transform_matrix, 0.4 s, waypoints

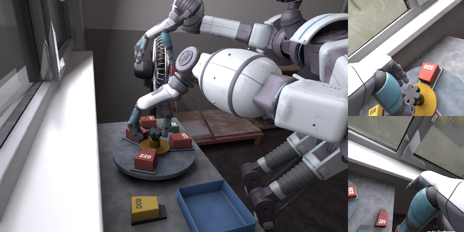R 655 24 301, 0 0 -100, 100 0 0, 119, tips 21 -14 152, 30 130 154, 6 130 155. L 630 319 130, 0 0 -100, -98 -21 0, 57, tips 19 -15 154, 30 -93 155, 6 -93 155. Camera 550 962 484, 2 -91 -41, -100 -4 6
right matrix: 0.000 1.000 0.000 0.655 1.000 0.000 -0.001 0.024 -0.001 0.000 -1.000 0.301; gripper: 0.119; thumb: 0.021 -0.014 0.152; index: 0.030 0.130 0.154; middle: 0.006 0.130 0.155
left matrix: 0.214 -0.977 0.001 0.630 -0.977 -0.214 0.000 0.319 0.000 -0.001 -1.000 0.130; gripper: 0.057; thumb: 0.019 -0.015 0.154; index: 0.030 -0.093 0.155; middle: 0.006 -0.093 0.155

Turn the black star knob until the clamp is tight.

right matrix: 0.000 1.000 -0.001 0.656 1.000 0.000 0.000 0.024 0.000 -0.001 -1.000 0.301
left matrix: 0.149 -0.989 0.000 0.630 -0.989 -0.149 0.000 0.313 0.000 0.000 -1.000 0.132; gripper: 0.047; thumb: 0.022 -0.019 0.154; index: 0.030 -0.086 0.155; middle: 0.006 -0.087 0.155
